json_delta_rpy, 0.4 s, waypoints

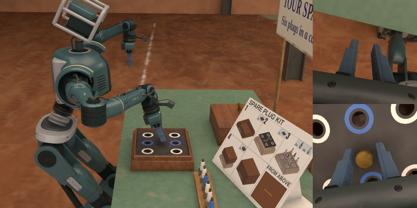R 400 -275 82, 34 0 -94, 0 -100 0, 35. L 234 391 210, 0 1 -100, 1 -100 -1, 22. Base. Camera 347 -1848 841, 2 93 -36, 100 -1 1

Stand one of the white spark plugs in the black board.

{"right": {"position": {"x": -1.1, "y": 0.0, "z": 4.2}, "grip": 0.40}, "left": {"position": {"x": -0.2, "y": 0.1, "z": 0.3}}, "base": {"forward": -0.1, "left": 0.0, "turn_left": 0.0}}
